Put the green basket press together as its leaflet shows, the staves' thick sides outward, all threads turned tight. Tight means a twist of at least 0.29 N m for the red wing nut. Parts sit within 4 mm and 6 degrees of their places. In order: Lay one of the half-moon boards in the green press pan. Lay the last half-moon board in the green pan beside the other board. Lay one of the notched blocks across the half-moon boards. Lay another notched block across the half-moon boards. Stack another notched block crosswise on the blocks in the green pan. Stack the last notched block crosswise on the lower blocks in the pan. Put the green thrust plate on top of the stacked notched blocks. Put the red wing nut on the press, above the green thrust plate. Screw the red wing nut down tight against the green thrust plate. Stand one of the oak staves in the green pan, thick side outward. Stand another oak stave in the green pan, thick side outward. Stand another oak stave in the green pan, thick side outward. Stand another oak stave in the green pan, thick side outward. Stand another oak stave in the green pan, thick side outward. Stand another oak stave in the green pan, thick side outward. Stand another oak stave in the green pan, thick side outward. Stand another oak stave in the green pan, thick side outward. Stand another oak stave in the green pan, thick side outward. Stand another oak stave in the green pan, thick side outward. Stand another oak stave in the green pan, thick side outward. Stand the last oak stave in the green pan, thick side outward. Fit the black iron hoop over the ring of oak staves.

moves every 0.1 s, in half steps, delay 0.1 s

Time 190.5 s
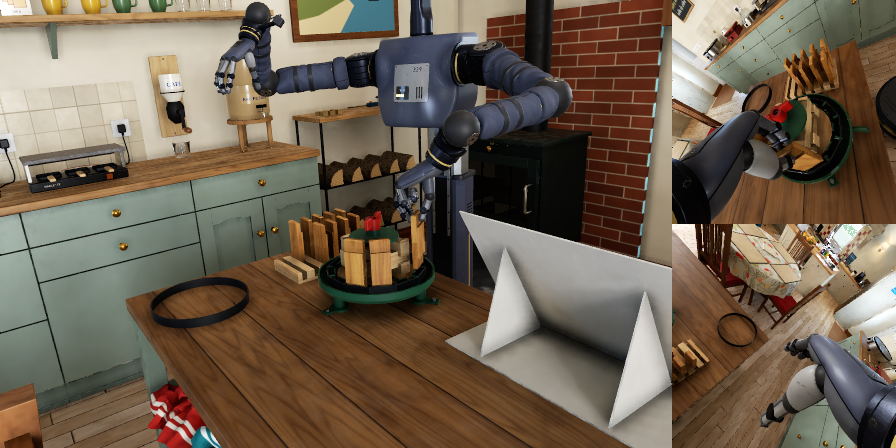C518 R430518633500600500435500424096t515488623i521606624m504606625r487607622l472604602e437519715 L535591527499600500588500453007t515465624i524442625m506443626r490458556l478458551e618535557

L500520500498504502500
L502522500e498504500
L502524500e498502500
L502524500
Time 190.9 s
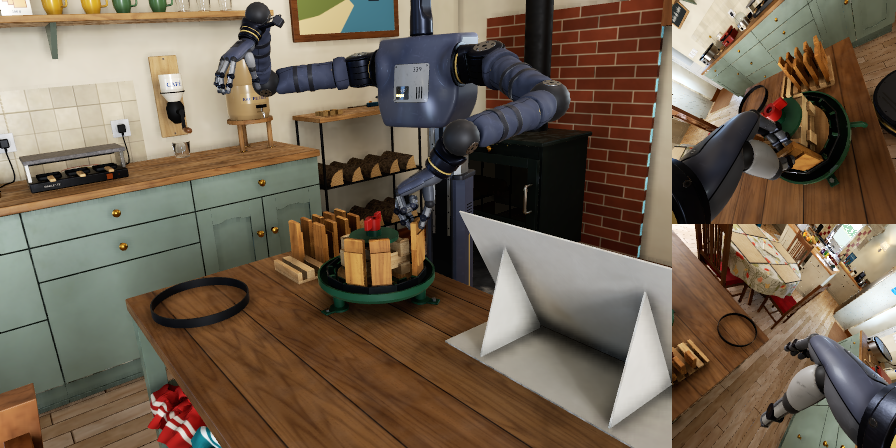C518 R430518633500600500435500424096t515488623i521606624m504606625r487607622l472604602e437519715 L535595526498600499587501451007t515465624i524442625m506443626r490458556l478458551e618536557

L502524502
L500516500
L500506500
hold
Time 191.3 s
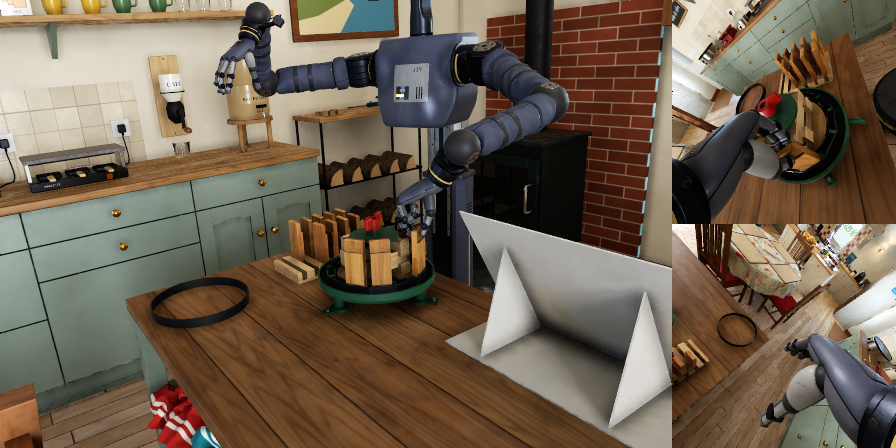C518 R430518633500600500435500424096t515488623i521606624m504606625r487607622l472604602e437519715 L535599526498600499587501451007t515465624i524442625m506443626r490458556l478458551e617537558

hold
Lt501489496i499505498m500506497r500499500
L500500500t500496499i500502500m500502499
L500498500t500501500i500499500m500499500r500501500
L500496500t500502500i500498500m500498500r500501500
Lt500503500i500496500m500497500
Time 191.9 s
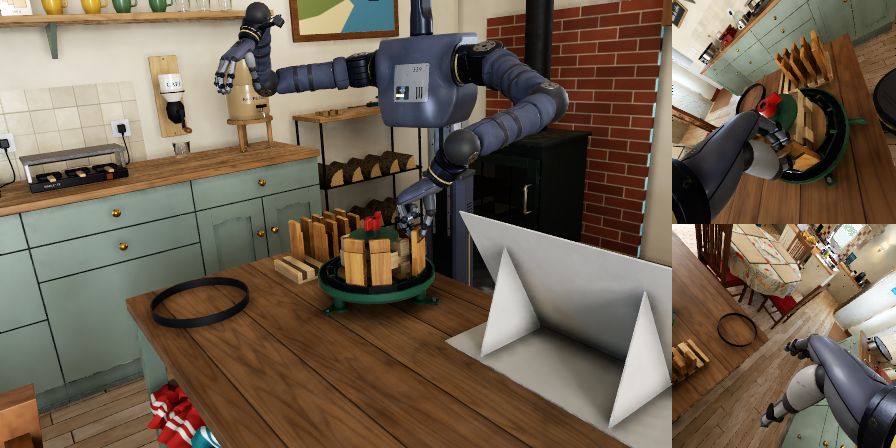C518 R430519633500600500435500424096t515488623i521606624m504606625r487607622l472604602e437519715 L535599526498600499587501451010t516467625i524441625m506442626r490458556l478459551e617537558

L500498500500500502500t500504500i500496500m500496500
Lt500504500i500496500m500494500r500500503l500501504
Li500497500r500501503l500501503
Lr500501507l501502505
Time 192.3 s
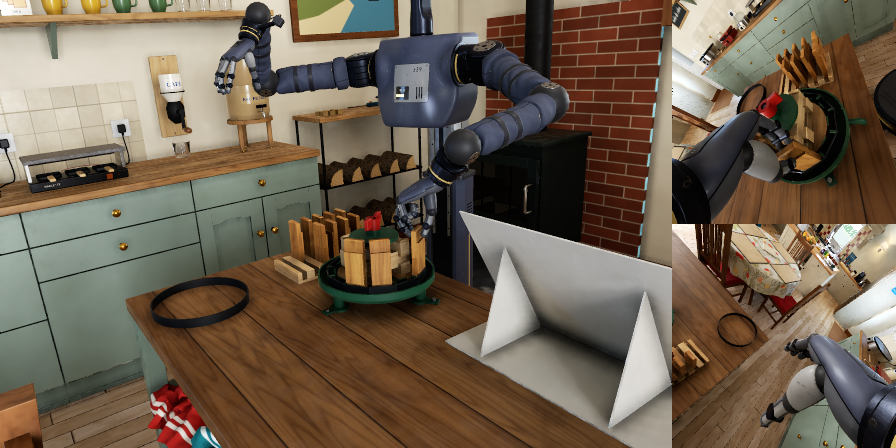C518 R430518633500600500435500424096t515488623i521606624m504606625r487607622l472604602e437519715 L535599526498600499587502451019t515471625i524437625m506437626r490458558l478459553e618537558

Ll500500503
Ll500500503
Lr500500502l500500503
L500494500r500500502l500500502
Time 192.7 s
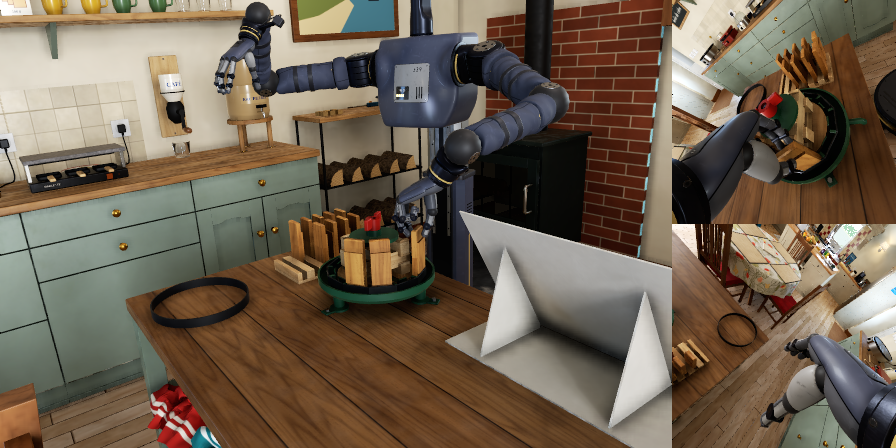C518 R430519633500600500435500424096t515488623i521606624m504606625r487607622l472604602e437519715 L535599526498600499587502451021t515472624i524436625m506435626r490459564l478460557e618537558

L498474502500498500500r500500502l501500501
L493456507500494500500l501500501
L476446525496484501500
L459444542492474499500l500501501
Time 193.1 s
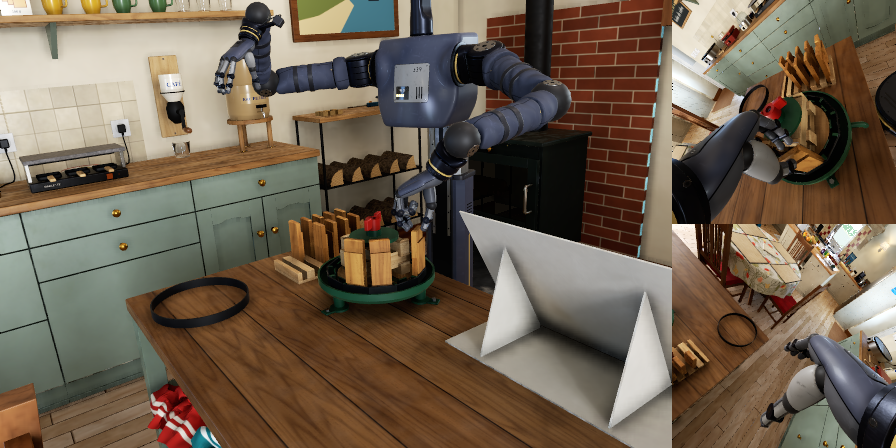C518 R430519633500600500435500424096t515488623i521606624m504606625r487607622l472604602e437519715 L534593528498600499589502454021t515472624i524436625m506435626r490459566l479460559e620534557

L447446554492468499500
L440454560492466499500
L436474564492464499500e482480493
L435494567492464499500e468482492
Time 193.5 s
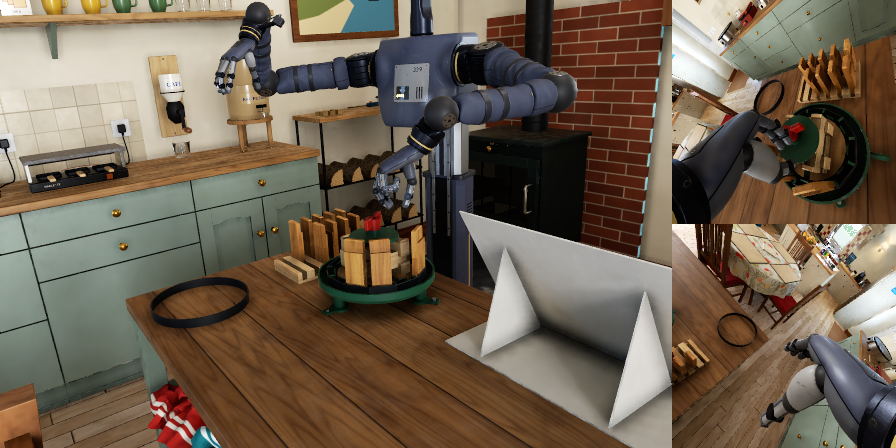C518 R430518633500600500435500424096t515488623i521606624m504606625r487607622l472604602e437519715 L522582539500600492597498476021t515472624i524436625m506435626r490459566l478461560e620530556

L433508567492464499500e450496493
L431516567491462497500
L429522568491462497500
L429526568491464497500
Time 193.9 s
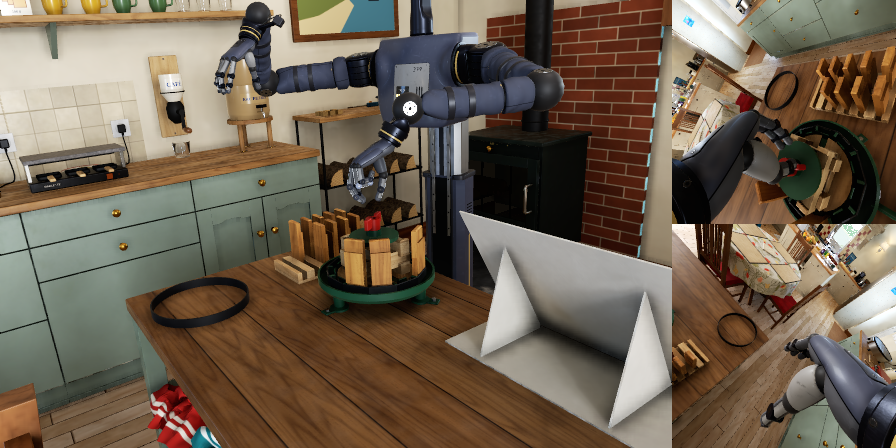C518 R430518633500600500435500424096t515488623i521606624m504606625r487607622l472604602e437519715 L508584553505599486600496503021t515472624i524436625m506435626r490459566l478461560e607531555

L429530568491464496500
L429530570491462496500
L429530570491462496500e384526533
L429530568493464493500e382522544
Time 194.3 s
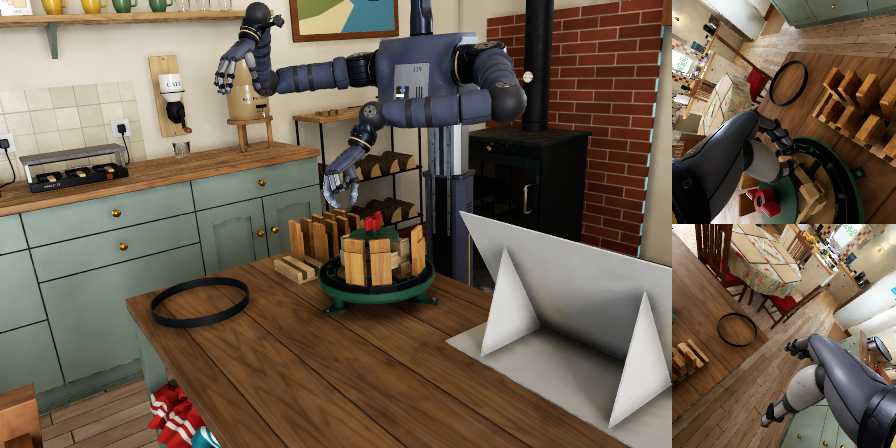C518 R430519633500600500435500424096t515488623i521606624m504606625r487607622l472604602e437519715 L492590567512598482595494530021t515472624i524436625m506435626r490459566l478461560e584537559

L431532565493466493500e384522554
L439532558493470495500e401522557
L460532540495478497500
L480528522498488498500
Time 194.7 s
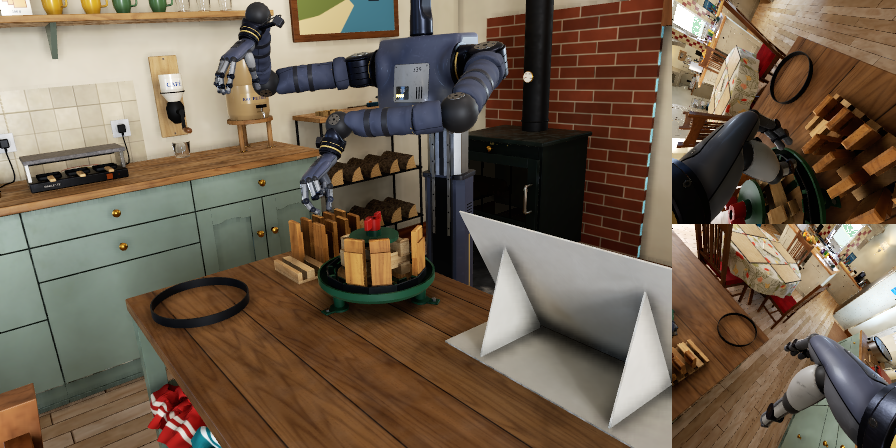C518 R429519634500600500435500424096t515488623i521606624m504606625r487607622l472604602e437519715 L479597580521596482585491552021t515472624i524436625m506435626r490459566l478461560e563541570

L493518507
L500508500
hold
hold
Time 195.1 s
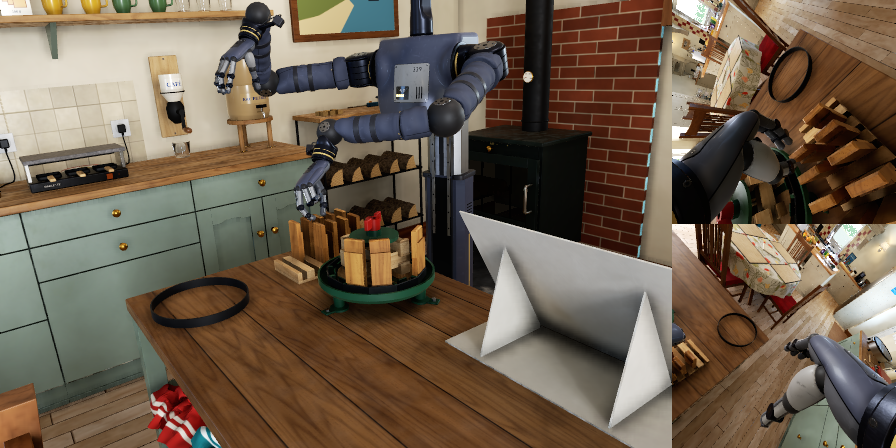C518 R430518633500600500435500424096t515488623i521606624m504606625r487607622l472604602e437519715 L477601581522596482583491555021t515472624i524436625m506435626r490459566l478461560e561543572

hold
L502516500
L502534500
L502540500
